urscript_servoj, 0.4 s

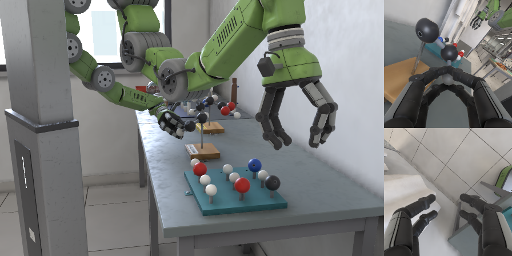R joints 92 18 41 72 72 -162 -121, 64 -727 266, -1 -25 -97, -20 95 -24, 46, tips 18 -31 147, 18 31 146, -18 30 146, -18 -30 146. L joints 4 -13 49 33 118 -129 50, 380 -13 72, -25 -95 -21, -87 12 47, 0, tips 20 3 144, 18 -6 144, -18 -5 145, -18 5 144. Torso joints 758. Base. Camera -464 -1068 444, 63 73 -26, 76 -65 0
servoj([1.6017, 0.3225, 0.7206, 1.2569, 1.2602, -2.8246, -2.1084]) # right
rq_move(162) # right
set_thumb([0.018, -0.031, 0.147]) # right
set_index([0.018, 0.031, 0.146]) # right
set_middle([-0.018, 0.030, 0.146]) # right
set_ring([-0.018, -0.030, 0.146]) # right
servoj([0.0757, -0.2234, 0.8546, 0.5717, 2.0572, -2.2534, 0.8740]) # left
rq_move(255) # left
set_thumb([0.020, 0.003, 0.144]) # left
set_index([0.018, -0.006, 0.144]) # left
set_middle([-0.018, -0.005, 0.145]) # left
set_ring([-0.018, 0.005, 0.144]) # left
set_torso([0.758])
set_base([0.000, 0.000, 0.0000])

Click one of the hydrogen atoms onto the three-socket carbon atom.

servoj([1.6009, 0.3158, 0.7300, 1.2567, 1.2644, -2.8297, -2.1032]) # right
set_index([0.018, 0.032, 0.147]) # right
set_middle([-0.018, 0.031, 0.146]) # right
set_ring([-0.018, -0.031, 0.146]) # right
servoj([0.0872, -0.2125, 0.8452, 0.5607, 2.0598, -2.2659, 0.8698]) # left
set_thumb([0.018, -0.026, 0.123]) # left
set_index([0.018, 0.035, 0.111]) # left
set_middle([-0.018, 0.036, 0.110]) # left
set_ring([-0.018, -0.036, 0.111]) # left
set_base([0.000, 0.000, 0.0003])
